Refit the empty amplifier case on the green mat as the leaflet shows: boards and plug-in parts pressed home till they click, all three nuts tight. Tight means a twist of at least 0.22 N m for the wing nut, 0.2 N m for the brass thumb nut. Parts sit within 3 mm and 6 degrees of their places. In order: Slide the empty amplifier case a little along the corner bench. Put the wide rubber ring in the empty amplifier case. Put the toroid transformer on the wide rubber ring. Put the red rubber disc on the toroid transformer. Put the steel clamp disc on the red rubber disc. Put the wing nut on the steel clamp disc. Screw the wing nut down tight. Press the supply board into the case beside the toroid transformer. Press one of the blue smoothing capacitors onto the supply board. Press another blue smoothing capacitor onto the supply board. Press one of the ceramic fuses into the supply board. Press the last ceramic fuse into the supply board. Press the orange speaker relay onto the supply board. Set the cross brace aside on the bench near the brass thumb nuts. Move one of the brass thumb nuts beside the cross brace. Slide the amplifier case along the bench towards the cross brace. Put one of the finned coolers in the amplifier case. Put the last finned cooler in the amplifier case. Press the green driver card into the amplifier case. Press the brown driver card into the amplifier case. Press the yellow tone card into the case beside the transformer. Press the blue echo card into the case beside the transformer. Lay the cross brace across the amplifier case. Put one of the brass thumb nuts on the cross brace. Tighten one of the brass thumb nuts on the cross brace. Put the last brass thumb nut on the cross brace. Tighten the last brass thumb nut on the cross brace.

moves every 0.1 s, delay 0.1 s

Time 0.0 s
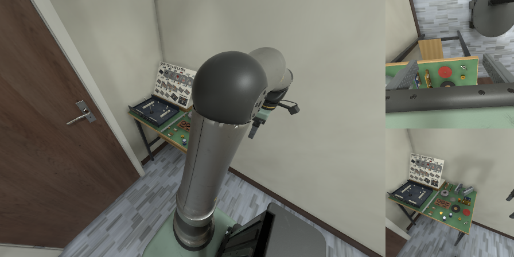C544 R573605352500600500439500421110e513523289

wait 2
R499500501 B500500498
R498500502500499500500 B500500496
R496500503 B500500495
R495500503500499500500 B500500494
R495500503500498500500 B500500492
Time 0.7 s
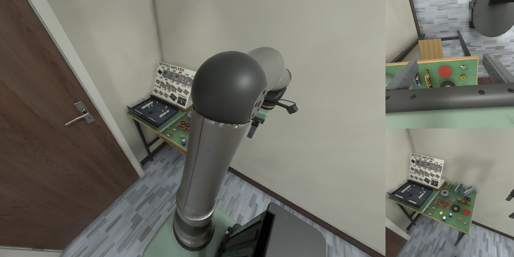C544 R572605353500600500440500420110e513523289

R494500504500498500500 B500500490
R493500505500498500500 B500500488
R492500506500497500500 B500500487
R491500506500497500500 B500500485
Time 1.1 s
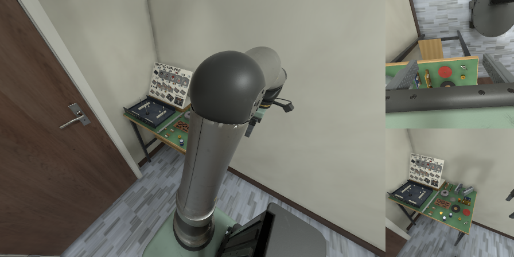C544 R569605356500600500443500418110e512523289

R490500506500497500500 B500500484
R489500507500496500500 B500500483
R488500507500496500500 B500500482
R488500507500496500500 B500500481
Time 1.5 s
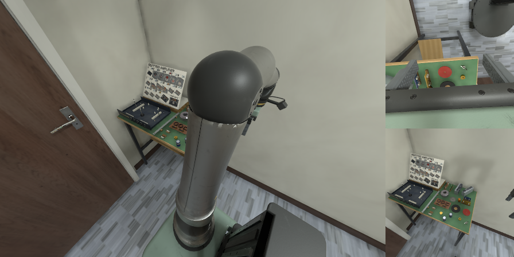C544 R565605358500600500448500415110e511523289

R487500507500496500500 B500500480
R486500508500496500500 B500500479
R485500508500496500500 B500500478
R485500507500495500500 B500500477
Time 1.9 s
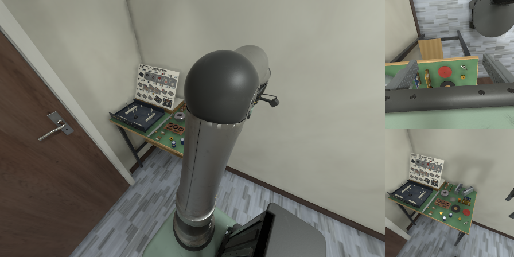C544 R559605362500600500453500412110e510523289

R485500507500495500500 B500500477
R484500507500495500500 B500500477
R484500507500495500500 B500500476
R484500507500496500500 B500500476
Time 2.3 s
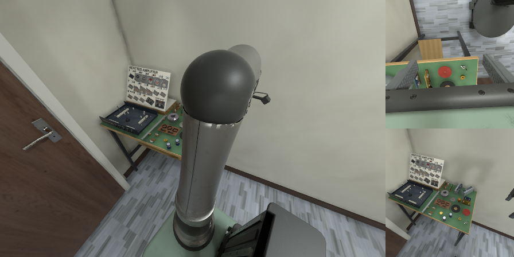C544 R551605365501600500461500408110e509522289

R484500506500496500500 B500500476
R483500506500495501500 B500500476
R483500506500495501500 B500500476
R484500506500495500500 B500500477
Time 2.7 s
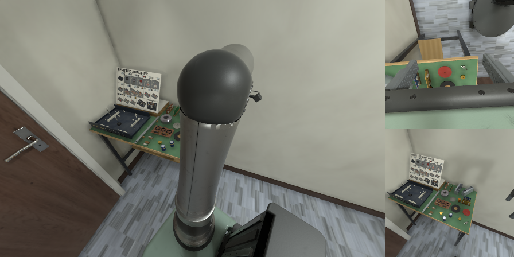C544 R544605368500600500466500406110e508522289

R484500505500495500500 B500500477
R484500504500496500500 B500500478
R484500504500496500500 B500500478
R485500504500496500500 B500500479
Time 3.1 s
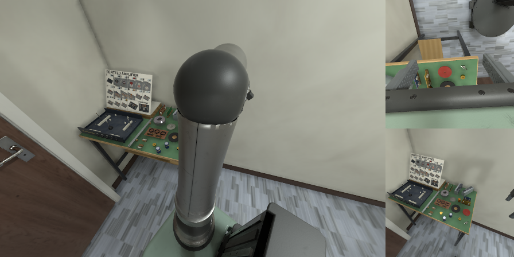C544 R537605370500600500474500404110e506522288

R486500503500496500500 B500500480
R486500503500496500500 B500500481
R486500503500496500500 B500500482
R487500502500497500500 B500500483
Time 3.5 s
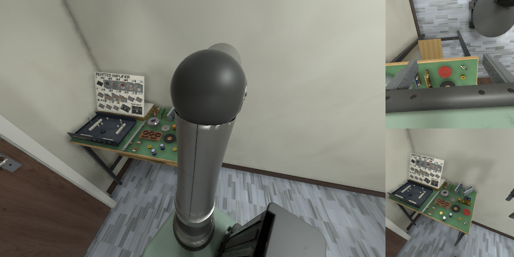C544 R531605371500600500479500402110e506522288

R489500502500497500500 B500500484
R490500502500497500500 B500500485
R491500502500497500500 B500500487
R491500501 B500500489
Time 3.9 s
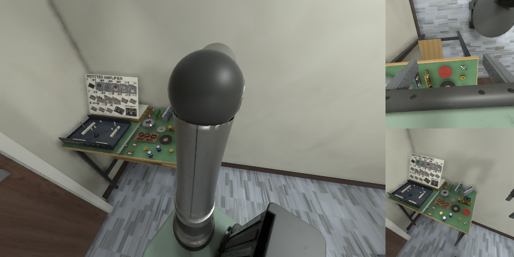C544 R526605372500600500484500401110e505522288

R492500501500498500500 B500500490
R494500501 B500500492
R496500500500499500500 B500500493
R497500500500499500500 B500500495
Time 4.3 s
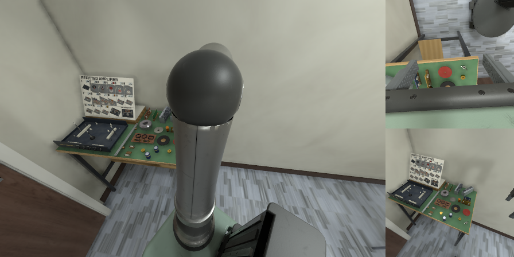C544 R523605373501600500486500401110e504522288

R498500500 B500500497
hold
R499500500
hold
hold
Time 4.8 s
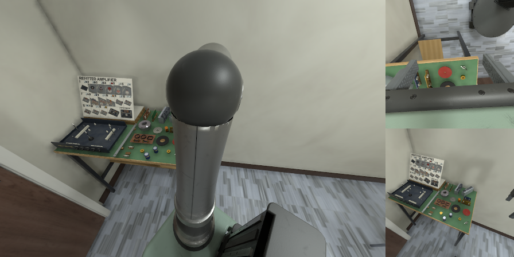C544 R522605373501600500487500401110e504522288

R498501501500501500460
R490504505500508500460
R481507509500515499460
R476508511500517499460
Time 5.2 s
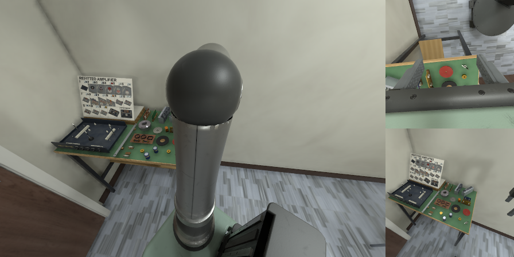C544 R519606374501600500478500402068e504522289

R475508512500518499461
R475508512499518500500
R475508511499518500500
R475508511500518499500
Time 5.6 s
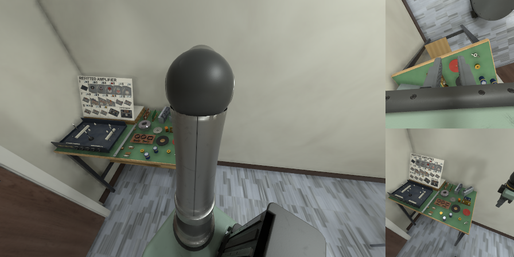C544 R508610379501600498453499412026e503523295

R473508512500517499500
R473508512500518500500
R473508512500518500500
R472508510499518500500
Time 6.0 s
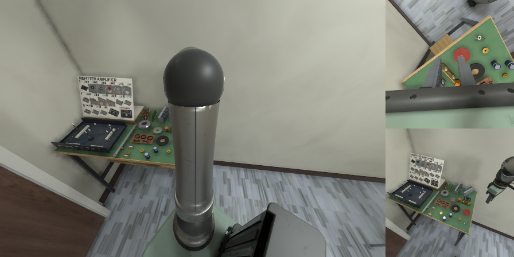C544 R498613384502600498433500426026e501525300

R470508510499518500500
R470508510500518499500
R470509510500518499500
R469509509499518500500
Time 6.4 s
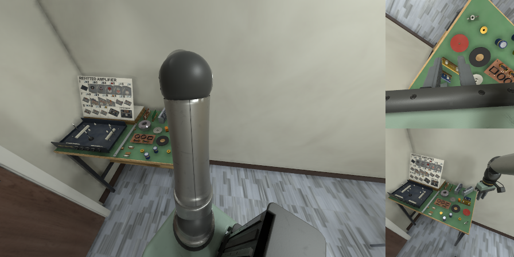C544 R485617389502600496415500447026e497527307

R468508509499518500500
R468508508500517500500
R467508507500517500500
R466508507500518500500
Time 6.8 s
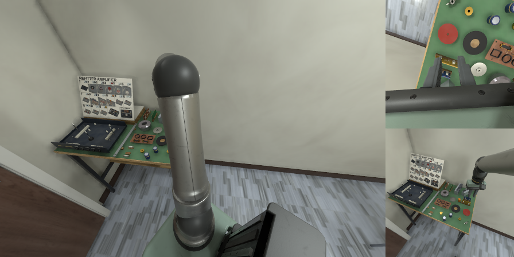C544 R469621393502600494403500475026e490531315

R464508506499518501500
R464508505499518501500
R464508504500518500500
R463508503500518500500
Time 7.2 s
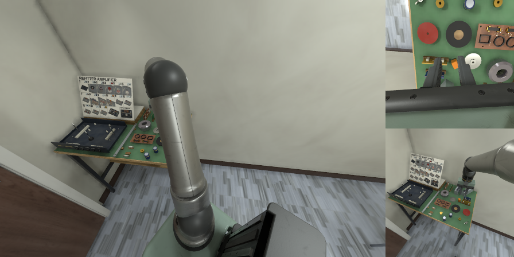C544 R456624396500600493400500500026e485535320

R462509502499518500500
R462509501499518501500
R461508500499518501500
R461507499500518500500
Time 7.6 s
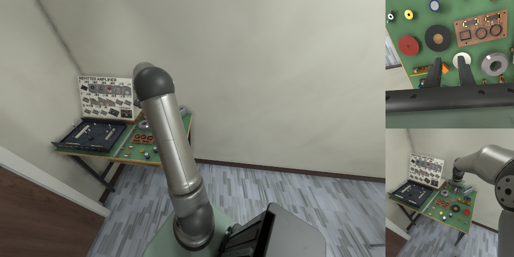C544 R437628397497600492405500531026e474541325

R460507499500517500500
R460505497500517501500
R460504497499518501500
R459502495499518501500e482512503
